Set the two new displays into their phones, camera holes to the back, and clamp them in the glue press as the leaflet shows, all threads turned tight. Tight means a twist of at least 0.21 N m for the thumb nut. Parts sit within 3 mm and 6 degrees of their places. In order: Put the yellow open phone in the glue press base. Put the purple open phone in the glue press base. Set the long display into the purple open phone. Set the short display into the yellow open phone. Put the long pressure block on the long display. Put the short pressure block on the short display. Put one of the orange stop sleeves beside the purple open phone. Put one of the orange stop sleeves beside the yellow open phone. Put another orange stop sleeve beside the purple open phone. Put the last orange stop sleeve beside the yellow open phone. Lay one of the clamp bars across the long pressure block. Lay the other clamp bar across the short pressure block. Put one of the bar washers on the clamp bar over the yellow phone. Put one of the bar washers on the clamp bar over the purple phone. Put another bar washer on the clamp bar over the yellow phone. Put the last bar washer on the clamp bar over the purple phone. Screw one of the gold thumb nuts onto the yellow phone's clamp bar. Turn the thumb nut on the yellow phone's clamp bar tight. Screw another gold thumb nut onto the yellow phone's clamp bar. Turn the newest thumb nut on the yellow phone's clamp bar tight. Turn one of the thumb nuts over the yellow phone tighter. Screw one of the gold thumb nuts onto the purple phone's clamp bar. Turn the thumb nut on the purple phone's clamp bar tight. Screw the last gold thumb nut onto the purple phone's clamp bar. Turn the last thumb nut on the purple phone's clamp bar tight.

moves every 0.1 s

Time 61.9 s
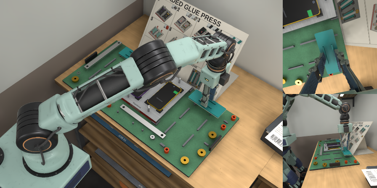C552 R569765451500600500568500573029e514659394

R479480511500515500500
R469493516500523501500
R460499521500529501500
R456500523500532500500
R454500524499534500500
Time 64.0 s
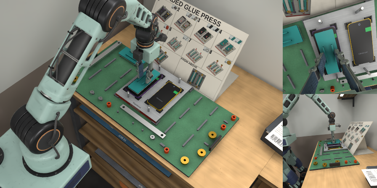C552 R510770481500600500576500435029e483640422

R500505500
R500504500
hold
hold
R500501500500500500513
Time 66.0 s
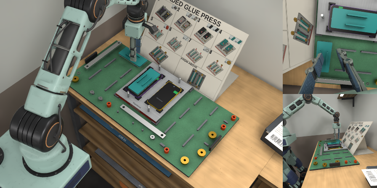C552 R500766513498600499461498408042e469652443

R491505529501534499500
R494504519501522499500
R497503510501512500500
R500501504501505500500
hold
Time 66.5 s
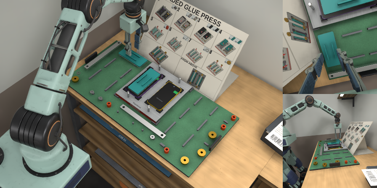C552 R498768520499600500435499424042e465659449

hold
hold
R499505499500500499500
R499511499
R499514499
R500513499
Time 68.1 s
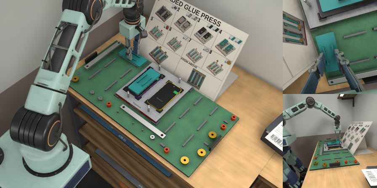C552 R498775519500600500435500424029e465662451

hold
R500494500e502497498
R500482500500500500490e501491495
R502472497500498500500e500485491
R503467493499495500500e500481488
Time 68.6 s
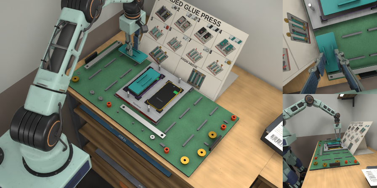C552 R498767519500600500437500422029e465658449

R508474485499489500500
R515487476500481500500
R520497467500474500500
R523499461499469501500
R524500458499467501500
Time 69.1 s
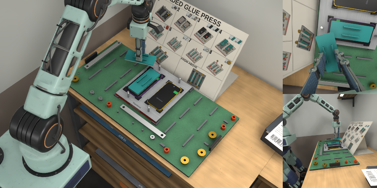C552 R507761502500600500477500403029e471647438

R525500458500466500500
R524500458500466500500
R524499457499465500500
R525500457499465500500
R525501457500466501500
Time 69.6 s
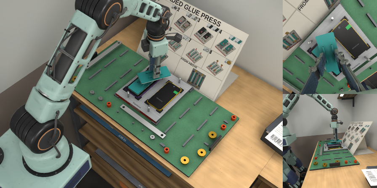C552 R521762479500600500540500409029e481639423

R523507460499468501500
R521514464499471500500
R516517472499478500500
R511514482500486500500
R506509490500492500500
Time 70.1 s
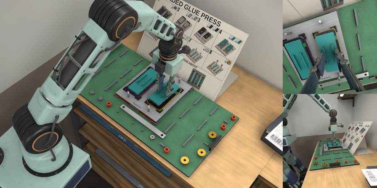C552 R529768464499600499573500432029e490640413

hold
hold
hold
R500500500500500500500
R500501500
R500503500500499500500
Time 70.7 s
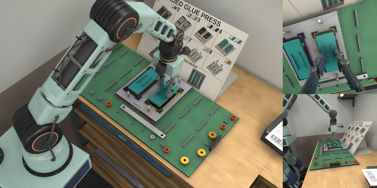C552 R530769463499600499575500434029e491640413

R500505500
R500505500
R500504500
hold
hold
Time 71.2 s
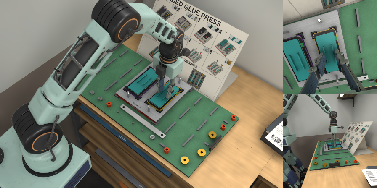C552 R530771463499600499576500435029e491641414

R500501500500500499510
R500501500500500499508
hold
hold
R500494500
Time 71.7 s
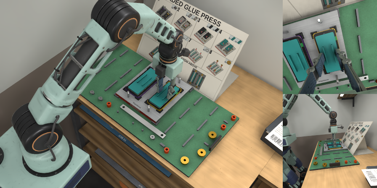C552 R530771463499600499576500435037e491641414

R500485500
R497481499
R490485498
R478491497
R465497495
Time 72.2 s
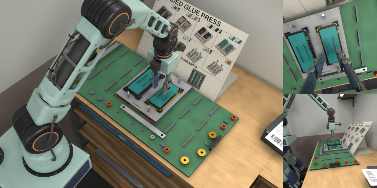C552 R523764462500600499576500434037e486635411

R452499492500500500500
R443500490
R439500490e472483492
R437501490e472485493
R441505490500500501500
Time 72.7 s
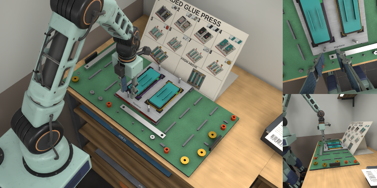C552 R491764457501600500575499434037e471626408

R447512491
R459514493
R473512496
R485508497
hold
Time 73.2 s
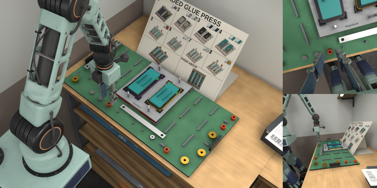C552 R475770454500600500575500434037e464624411

hold
hold
R500505501500500500491
R500511500
R501514500
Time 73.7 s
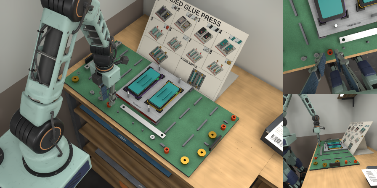C552 R475773454500600499575500434028e465626413

R501514500
R500511500
R499508500
hold
hold
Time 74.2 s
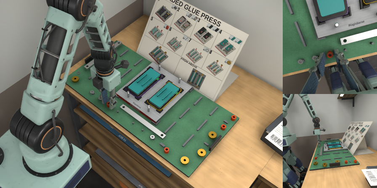C552 R475777454500600500575500434028e466629417

hold
R501500500500500500483
hold
hold
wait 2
R500500500500500500493
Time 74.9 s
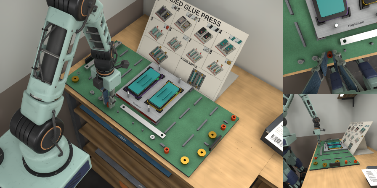C552 R476777454500600500575500434017e466629417

R500493500
R500482500
R502472501500500500504
R506466503
R515472506
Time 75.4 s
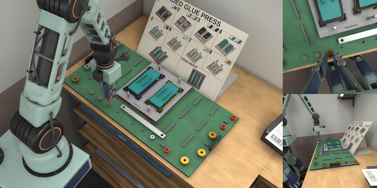C552 R476768454500600500575500434017e463623408

R525486511
R531498514
R532502515
R527502512
R518501507
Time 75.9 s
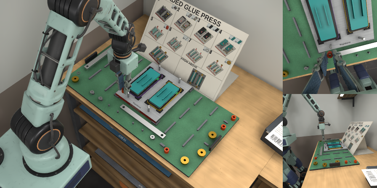C552 R491763461499600499575500434017e470626410

R510500504
R504500502
hold
hold
hold
R500501500
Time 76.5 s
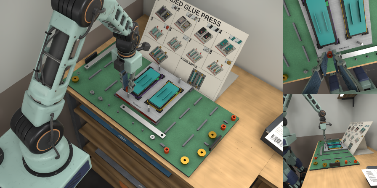C552 R494763462500600500575500434017e471627410

R500504500
R500505500
R500506500
R500506500
R500506500
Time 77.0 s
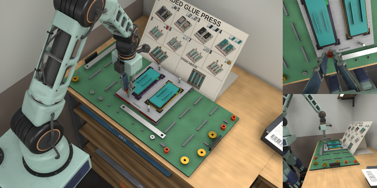C552 R494766462500600500575500434017e472628412

R500506499
R500506500
R500506500
R500499500
hold
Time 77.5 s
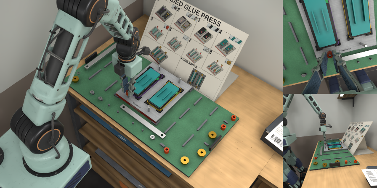C552 R494768462500600500575500434017e473629413

hold
hold
hold
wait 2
R501501500
R500501500
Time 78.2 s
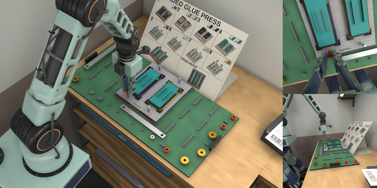C552 R494768462500600500575500434017e472629413

R499501501
hold
R499501499
hold
R500500498
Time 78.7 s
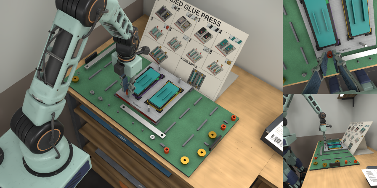C552 R494768462500600500575500434017e472629413

hold
R501501499
hold
R500501500
hold
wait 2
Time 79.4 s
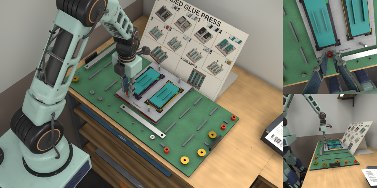C552 R494768462500600500575500434017e473629413

R500502500
R500505500
R499506500
R499506500
R500506500
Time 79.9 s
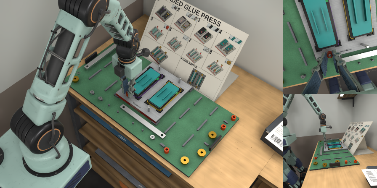C552 R494771462500600500575500434017e473630415

R500506499
R500506500
R499506500
R499504500
hold
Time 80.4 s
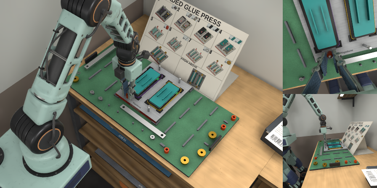C552 R494774462500600500575500434017e474632416

hold
R500500499500500501510
hold
R500500500500500500500
hold
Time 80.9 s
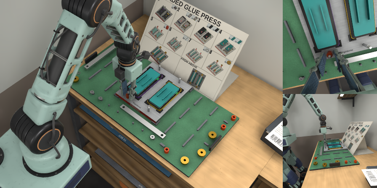C552 R494774462500600500575500434027e475632416

R500496501
R501486500
R502477498
R504473493
R509477485
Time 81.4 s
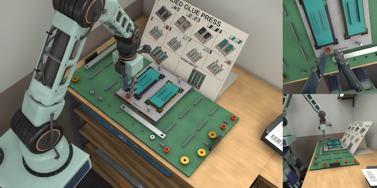C552 R495764460500600500575500434028e471627411

R517487473499501500500
R524497462
R529500453500501500500
R531500448
R532500446500501500500
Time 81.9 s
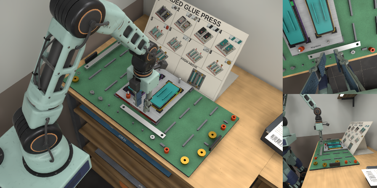C552 R509762436500600500574500433028e473623398

R533501447
R533502446499501500500
R531505448499501500500
R528513453
R524518461499501500500
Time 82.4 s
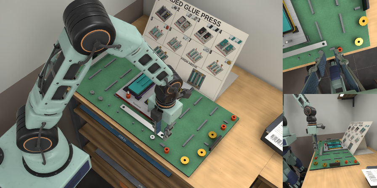C552 R526766409499600500573501432028e480624386

R516517474
R509511485
R503505494
R501501499
hold
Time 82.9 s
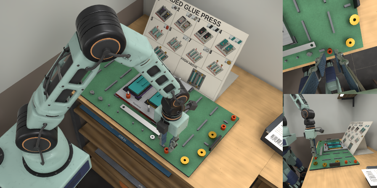C552 R529770403499600500573501432028e485627384

hold
R500506501500500499500
R500511501
R500514500
R501514500
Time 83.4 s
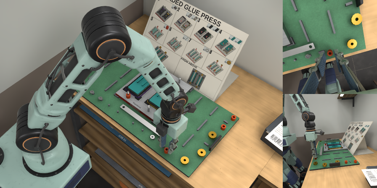C552 R529775404500600500573500432028e488629385

R501511500
R500508500
hold
hold
hold
R500500500500500500483
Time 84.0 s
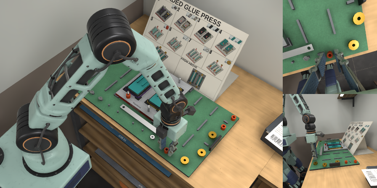C552 R529777404500600500573500432027e490631386

hold
hold
hold
hold
hold
R500494500500500500504
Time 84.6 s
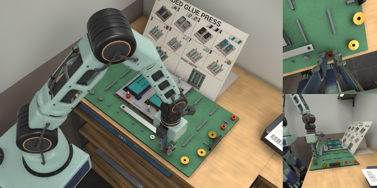C552 R529777404500600500573500432017e491631386

R500482500
R499471502
R497466507
R494472517
R490486528
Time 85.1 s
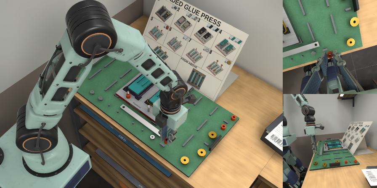C552 R528764407500600500573500432017e480624385

R486497537
R484500544e498501516
R482500547e499503517
R482501547
R483501545
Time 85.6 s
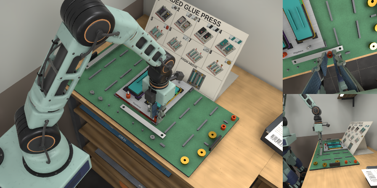C552 R520763430500600499573499432017e478625395

R484501540
R488501531
R492501520
R496501511
hold
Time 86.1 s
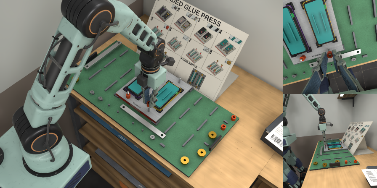C552 R514763445500600499573499432017e477627402

R500500501
hold
hold
R500501500
R500503499
R500505499
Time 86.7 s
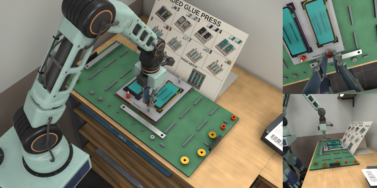C552 R514764445500600499573500432017e478627402

R500506500
R500506500
R500506500
R500506500
R500506500
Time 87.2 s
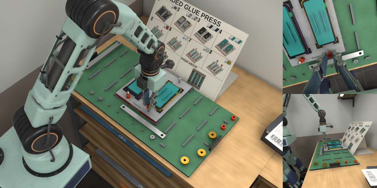C552 R514767445500600499573500432017e480629404

R500506500
R500506500
R500506500
R500506500
R500506500
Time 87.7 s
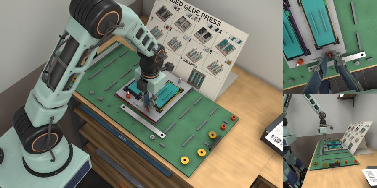C552 R514771445500600499573500432017e481630405

R500505500
R500505500
R500506500
R500505500
hold
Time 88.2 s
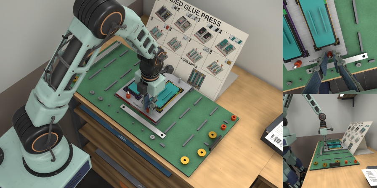C552 R514773445500600499573500432017e483632407

hold
R500500500500501500510
hold
hold
hold
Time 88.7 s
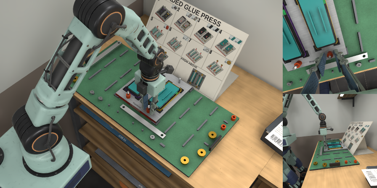C552 R514774445500600499572500431027e483632407

R500498500
R500489500
R500480500
R501478499
R505481499
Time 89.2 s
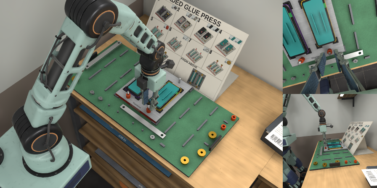C552 R514765445500600500572500431028e479628403

R515489497500499500500
R526497494
R540501491
R550501488500499500500
R556500487
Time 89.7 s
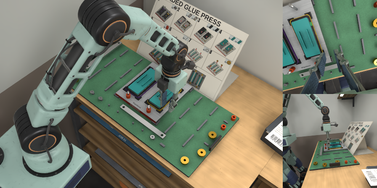C552 R531764441500600500573500432028e486631400

R558500486500499500500
R559500486500498500500
R559501486
R557501487500499499500
R556503487e529529492
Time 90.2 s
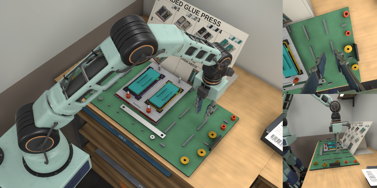C552 R566764434499600499575501434028e502644397

R552509488501499499500
R545514489501499499500
R531513493
R518510496
R508505499
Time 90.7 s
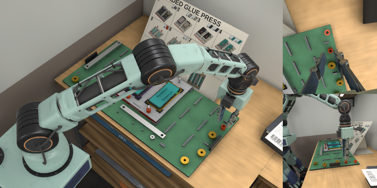C552 R584770429499600500576501435028e514660395

hold
hold
R500500500
R500501500
R500506500
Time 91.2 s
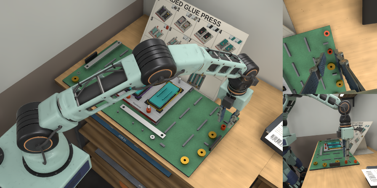C552 R584770429500600500576501435028e514660395

R500511500
R500513500
R500513500
R500511500
R500508500
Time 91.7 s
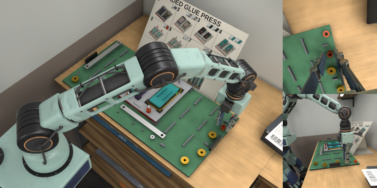C552 R584776429499600500576501435028e516663396

R500504500
hold
hold
R500500500500499500483
hold
hold
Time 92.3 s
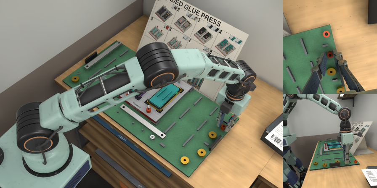C552 R584777429499600500577500436017e516664396

hold
hold
hold
R500498500
R500488500
R499476501
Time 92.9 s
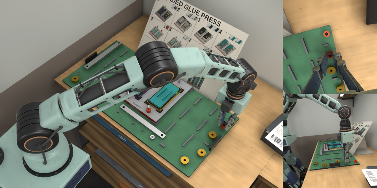C552 R584774429500600500577500436017e516662396

R496467505
R491467511
R482479521
R475492531
R468499539
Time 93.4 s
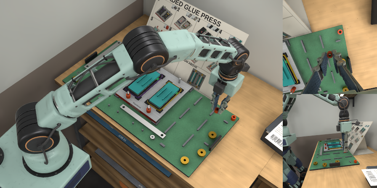C552 R575763440500600500577500436017e509653399

R464500544
R462500546
R462500546
R463500545
R462500546
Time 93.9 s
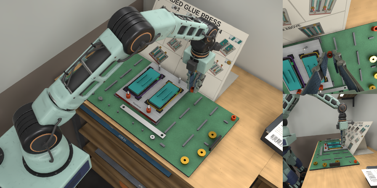C552 R554763465500600500577500436017e500649412

R462500546
R462500546
R463500545e487504521
R464501544
R466501540
